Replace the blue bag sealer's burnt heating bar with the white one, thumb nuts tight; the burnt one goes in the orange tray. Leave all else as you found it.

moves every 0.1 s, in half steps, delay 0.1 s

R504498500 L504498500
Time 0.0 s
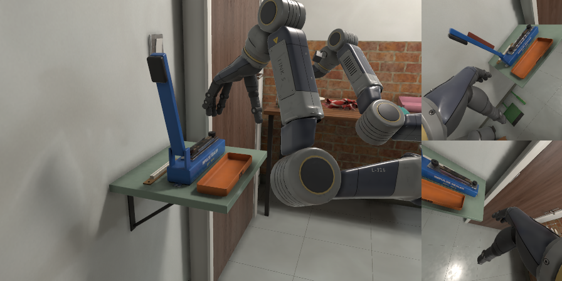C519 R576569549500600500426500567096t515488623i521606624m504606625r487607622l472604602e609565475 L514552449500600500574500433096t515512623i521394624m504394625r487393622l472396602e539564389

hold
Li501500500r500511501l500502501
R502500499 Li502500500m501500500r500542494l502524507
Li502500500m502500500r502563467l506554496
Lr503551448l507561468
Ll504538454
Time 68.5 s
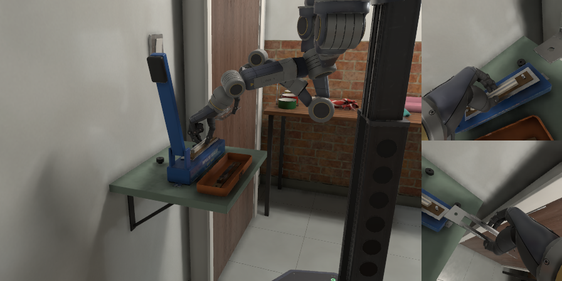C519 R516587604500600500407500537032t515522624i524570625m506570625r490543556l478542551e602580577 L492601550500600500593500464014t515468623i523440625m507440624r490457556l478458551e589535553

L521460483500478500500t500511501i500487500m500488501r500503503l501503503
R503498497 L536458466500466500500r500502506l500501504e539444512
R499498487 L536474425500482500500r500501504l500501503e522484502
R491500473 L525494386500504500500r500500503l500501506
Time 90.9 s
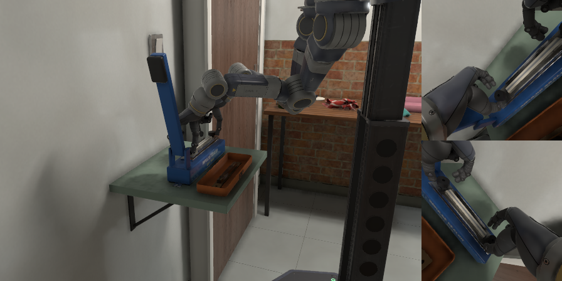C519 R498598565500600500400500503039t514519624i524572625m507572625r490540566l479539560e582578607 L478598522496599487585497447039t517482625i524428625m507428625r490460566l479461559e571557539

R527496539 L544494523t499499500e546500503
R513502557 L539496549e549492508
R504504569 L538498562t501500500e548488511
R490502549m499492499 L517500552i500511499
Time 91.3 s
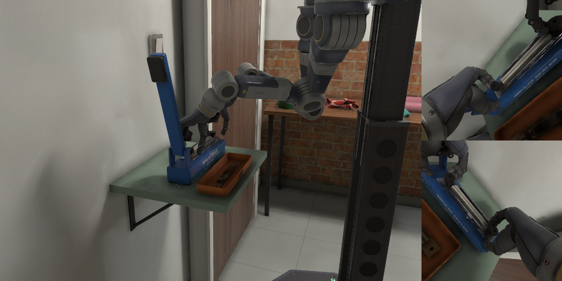C519 R503598569500600500400500503040t515521624i524573626m507579626r490540566l479539560e596581593 L485598521494599487586498448042t514479624i524419626m506425626r490460566l479461559e580558538

R470502523i498494499m500497500e444494592 L485500536i500504500m501508498
R458500493m500499500e427486592 L459500517i499500500m500504499
R466498449i499500500m500501500e426482558 L447502472i500498500m500501500
R491498424i500501500e446488522 L454502435
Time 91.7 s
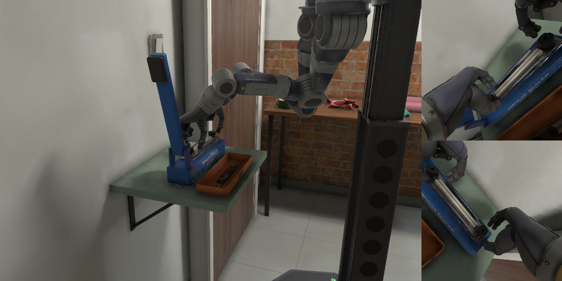C519 R498598575500600500400500503035t515521624i524572625m506572625r490540566l479539560e588580604 L483598530495599486585497447035t515479624i524429625m507428625r490460566l479461559e579556541

R529498434e502504484 L497500428m500499500
R553498470t505507500 L533498448t494493499
R544496517t501502500 L546496496t498498500
R521496547i500498500 L543496537t500499500
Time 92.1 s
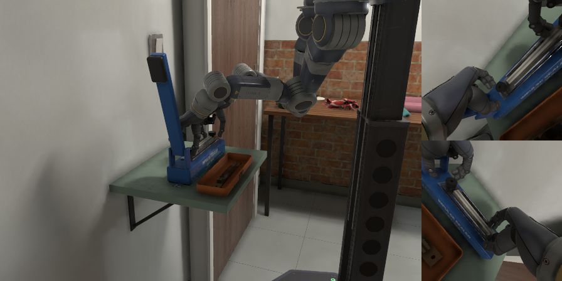C519 R502598563500600500400500504037t515521624i524574625m506573625r490540566l479539560e588580602 L481598517496599487585497447037t515479624i524427625m507428625r490460566l479461559e573558538

R508500562i500496500 L538498556e546488512
R505504565i500499500m499493499 L535498555i501511499e542486513
R507502543m499493499 L527498534i500509499m501506499
Ri499494499m500498500 Li500502500m500508498
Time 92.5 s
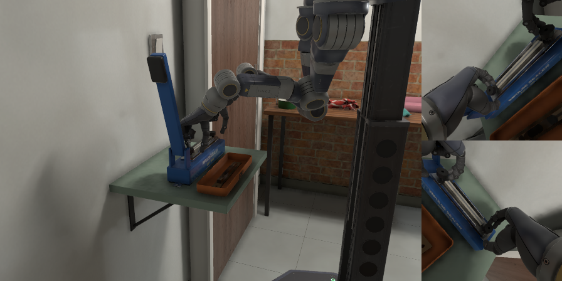C519 R503598574500600500400500503039t516522624i525577626m506573625r490540566l479539560e598581589 L487598526495599487585497448040t515479624i524426625m506421626r490460566l479461559e583557540

Rm500501500 L504500500m500503499
Ri500499500 Lm500501500
Ri500499500m500501500 L499500498i500499500
hold
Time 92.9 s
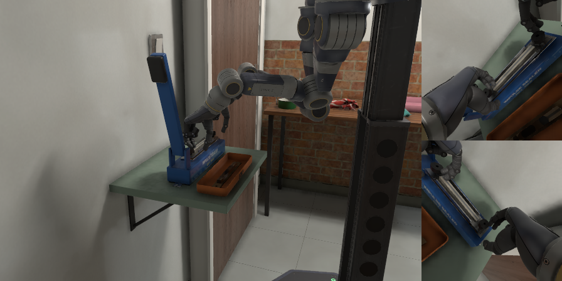C519 R504598576500600500400500504036t516522624i524572625m506572625r490540566l479539560e599581589 L489598528495599487585497447035t515478624i524428625m506428625r490460566l479461559e584557540

hold
R503500497 Lm500499500
hold
R501500497
hold
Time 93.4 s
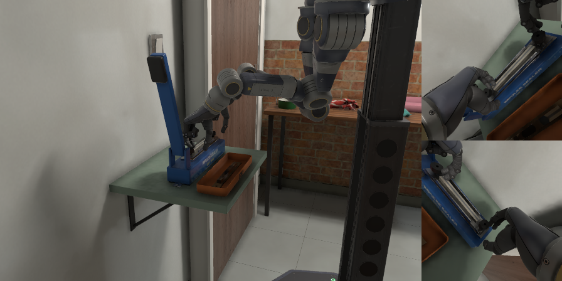C519 R504598576500600500400500504036t516522624i524572625m506573625r490540566l479539560e599581589 L489598528495599487585497447036t515478624i524428625m507427625r490460566l479461559e584557540

hold
R488500496 L487500505
R465500495e441492595 L465500514
R455500486e425484591 L451502507
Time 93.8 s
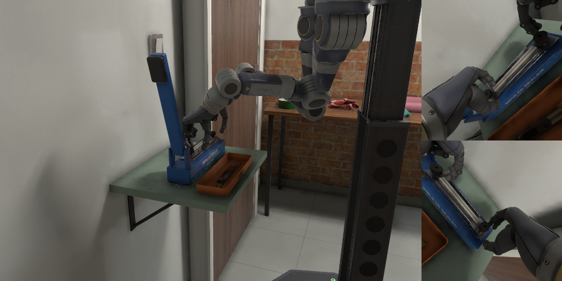C519 R502599575500600500400500504036t516522624i524572625m506573625r490540566l479539560e596581593 L487598529495599487585497447036t515478624i524428625m507427625r490460566l479461559e583557540

R468498448 L449502469
R498498425 L463500435
R535496436 L501498428t494497499e479512487
R551496473t506507500 L534498450t493493499e518512491
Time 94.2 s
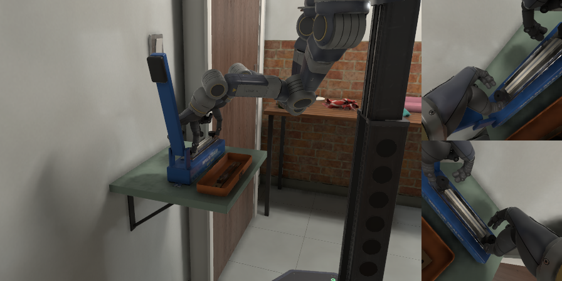C519 R498599565500600500400500503039t513518625i524572625m506573625r490540566l479539560e582579606 L478598522496599486585497448040t517482625i524428625m507427625r490460566l479461559e571557540

R539498516t501502500 L545498499t498498500e543506500
R518498549i500498500 L542496539e550496506
R509500563t499499500i499495500 L539496558t501500500e548490511
R500504563i500497500m499495499 L530498557i501510499e535488512
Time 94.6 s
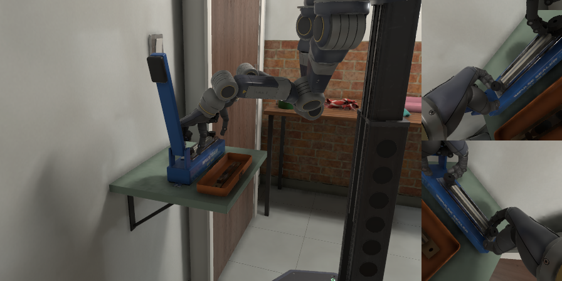C519 R503598569500600500400500503039t516522625i524574626m507577626r490540566l479539560e595581594 L485598522495599487585498448041t514478624i523420626m506425626r490460566l479461559e578558539

R478502535m499496499e464496554 L497500546i500508499m501507499e498488512
R455500501i499495499m500499500e425486597 L463500526i500502500m500508499e461488510
R460498456i500499500e420482574 L444502480i500499501m500502500e435496500
R484500424i500501500e439488531 L448502437e433506490
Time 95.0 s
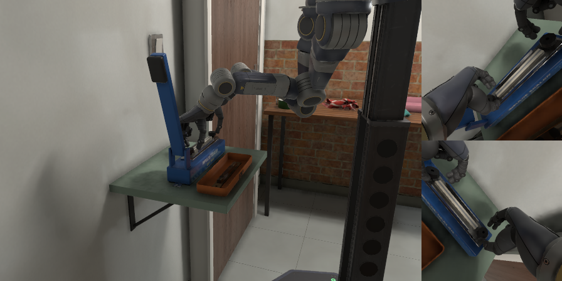C519 R497599574500600500400500504036t515521625i524571625m506572625r490540566l479539560e589580602 L482598530495599487585497447035t515478624i524429625m506429625r490460566l479461559e579555541

R525498434i500501500 L490500428t498499500i500499500m500499500e471514486
R553496466t507508500 L529500445t494493500e514518486
R546496512t502503500 L547498489e542510496
R527498541i500491499 L545494531t499500500e548498506
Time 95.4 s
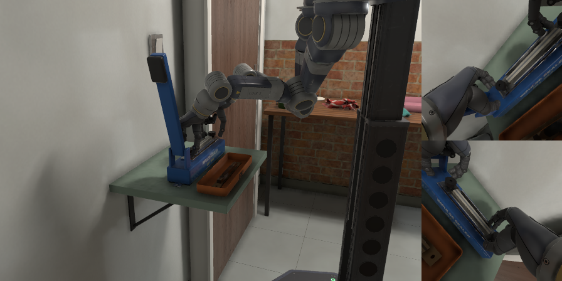C519 R502598564500600500400500504042t515521625i524584626m506572625r490540566l479539560e588580601 L481598517496599487585497448036t515479624i524428625m506428625r490460566l479461559e573558539

R514500557t499500500i500488499 L539496553e547490509
R501504562i500497500 L533498560t501501500i501510499e541486509
R478504541m499494499e470498543 L501500551i500510499e503486512
R455500507i498495499m500499499e425492593 L464500528i500503500m501508498e461488511
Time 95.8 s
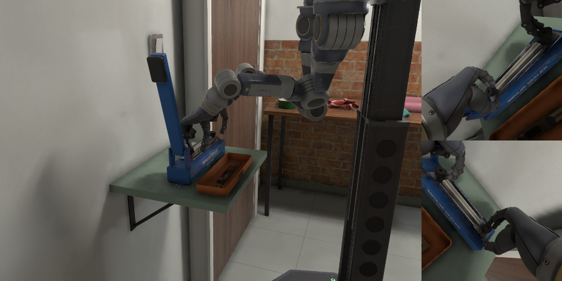C519 R502599574500600500400500504037t515521625i525575626m506573626r490540566l479539560e597581590 L487598527495599487585497447039t515479624i524427625m506424626r490460566l479461559e583556540

R459498458e419484576 L443502482i500499500m500502499e434496501
R482498425i500501500m500501500e438486534 L448502441e431504489
R525498434e496502491 L491500430m500499501e471514486
R553498466t507508499 L529500443t494493499e514518486
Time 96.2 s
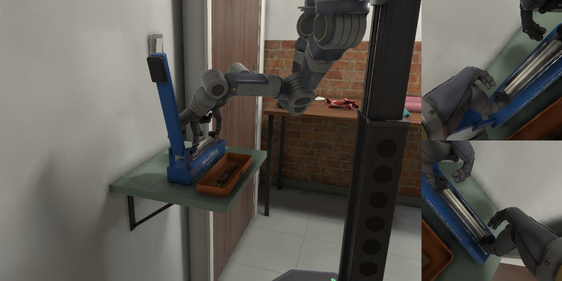C519 R497598566500600500400500503040t512517625i523572625m506572625r490540566l479539560e583579605 L478598523496599486585496447040t518483625i524428625m506428625r490460566l479461559e572555541

R546496512t502503499 L546498490t498497499e540510497
R527498541t501500500i500491499 L543494532t500499500e548496506
R511500560i500492499 L540496551e548490511
R500502563m499494499 L532498558i501509499
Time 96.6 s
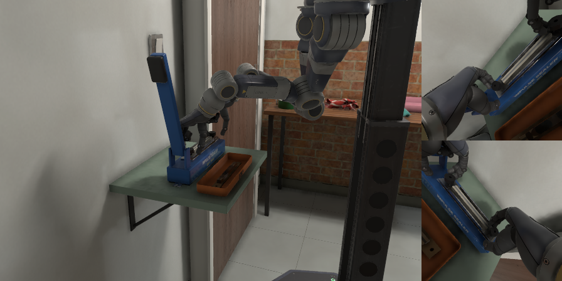C519 R503598568500600500400500503040t515521624i524574626m507578626r490540566l479539560e595581594 L485598521494599487585498448042t515479624i523419626m506426626r490460566l479461559e578557539

R477502539m499494499 L501500551i500510499m501506498
R455500507m500499500 L465500530i500503500m500509498
R462500459 L443502482i500500501m500502499
R484500424i500501500 L447502439i500498500e430502492
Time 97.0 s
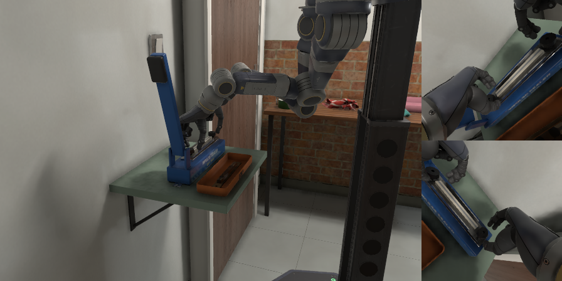C519 R497598574500600500400500504036t515521624i524571625m506572625r490540566l479539560e590580601 L482598530495599487585497447035t515479624i524429625m506428625r490460566l479461559e579555542

R524498432 L490500428i500499500m500499500e469508489
R551496466t505507500 L528500441t491493499e513516488
R544496512t501502500 L547498489t498497499e540510497
R527498541t500501500i500491499 L543494532e548496506
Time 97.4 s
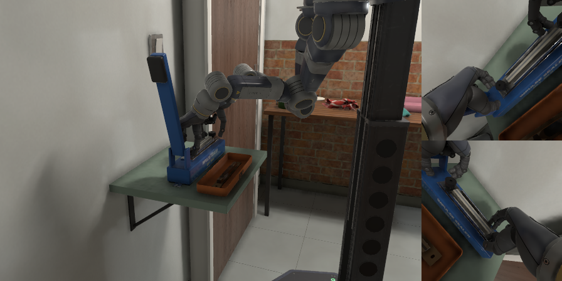C519 R502599564500600500400500504042t516521625i524584626m506572625r490540566l479539560e588580601 L481599517496599487585497448036t515479624i524428625m506428625r490460566l479461559e573557539

R513498557i500491499 L539496553e548490511
R501502562 L533496560t500501500i501509499e541488511
R478502541i499497500m499494499 L503498555i501511499e505486511
R456500509i498495500m500498500 L467500535m501509498e463488511
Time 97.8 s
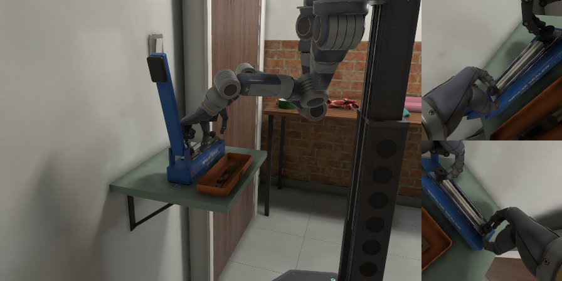C519 R502599574500600500400500504038t515521625i525574625m506573626r490540566l479539560e597581591 L487598527495599487585497448038t515479624i524427625m506424626r490460566l479461559e582556541

R460500460m500500499 L444502484i500500501m500502500e434498501
R484500424i500501500m500501500 L447502439i500498500e431506489
R524498432 L490500428e470514484
R550496464t506507499 L529502439t492492500e512518487
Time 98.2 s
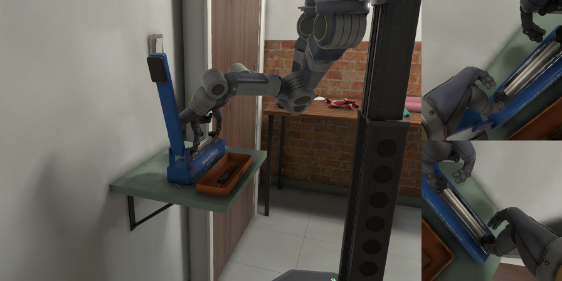C519 R497599566500600500400500503039t513518625i523572625m506572625r490540566l479539560e582579606 L478598523496599486585496448041t519484624i524428626m506428625r490460566l479461559e571555541

R543496511t501502500 L545500488t498497500e540510497
R527498541i501491499 L543494532t500499500e548496506
R513500559i500490499 L540494555e548488511
R503502566 L533496560i501509499e541486511
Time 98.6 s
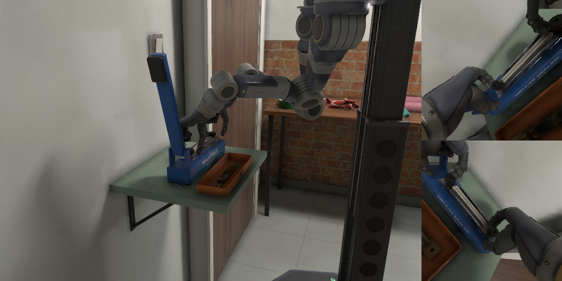C519 R503598568500600500400500503040t515521625i524574625m507578627r490540566l479539560e595581594 L485598520495599487586498448041t515479624i523418626m506428625r490460566l479461559e578557540

R478502541i499497500m499494499e470498543 L503500559i500512499e505486513
R456500514i498494499m500498499e426492595 L473506550i499509499e468488511
R463498483i500499500 L457504507i500501500e452496504
R485498463i500501500m500501500 L469502472504500498500i500498500e455502497
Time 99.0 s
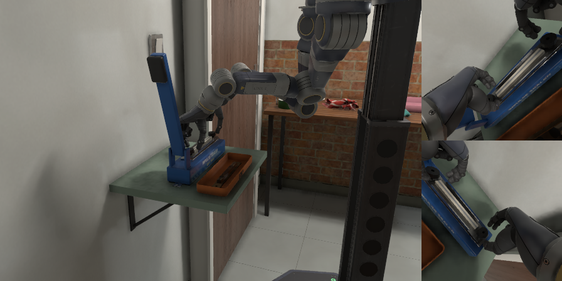C519 R497598575500600500400500504035t515521625i523571625m506572625r490540566l479539560e590580600 L482598530495599487585497447035t515479624i524430625m506427625r490460566l479461559e579554542

R512502465 L497504460515500494500e465504495
R528504478 L515504462525494492500e475500497
R523502487t508503500 L514502475520458496500t493499500e512476519
Rt502501499 L508500493508426499500t498499500e542450539
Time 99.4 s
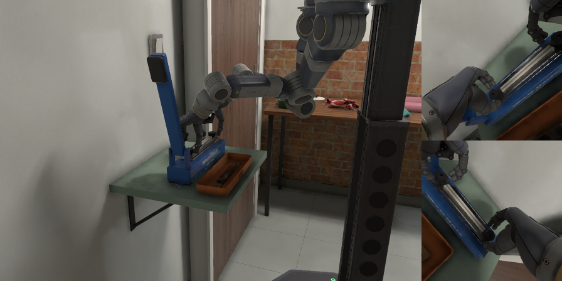C519 R499599569500600500400500503037t514521625i524572625m506572625r490540566l479539560e589580601 L482599523500600498588499453036t516479624i524428625m506428625r490460566l479461559e572554542

L504498505500446500500e534460531
Rt499500500 Lt501500500
R503500501
hold
